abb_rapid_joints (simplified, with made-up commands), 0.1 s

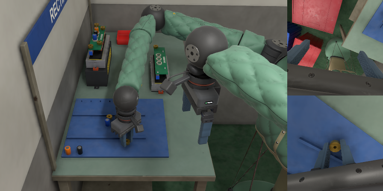R joints 102 36 -104 108 -83 80 125, 734 -79 31, 0 0 -100, 81 58 0, 23. L joints 135 50 -104 114 -56 97 -117, 607 210 368, 0 0 -100, 0 -100 0, 110. Torso joints 508. Base. Camera 853 729 876, -17 -77 -61, -98 21 2
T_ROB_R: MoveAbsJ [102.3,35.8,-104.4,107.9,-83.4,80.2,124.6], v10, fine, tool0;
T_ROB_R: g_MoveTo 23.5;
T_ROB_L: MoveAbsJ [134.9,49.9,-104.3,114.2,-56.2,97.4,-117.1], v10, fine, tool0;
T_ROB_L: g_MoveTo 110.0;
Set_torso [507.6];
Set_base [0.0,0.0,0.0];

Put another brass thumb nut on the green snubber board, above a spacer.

T_ROB_R: MoveAbsJ [104.9,36.7,-103.5,108.3,-80.8,82.1,120.9], v200, fine, tool0;
T_ROB_R: g_MoveTo 0.3;
T_ROB_L: MoveAbsJ [135.0,49.9,-104.3,114.1,-56.1,97.5,-117.1], v10, fine, tool0;
Set_torso [505.8];
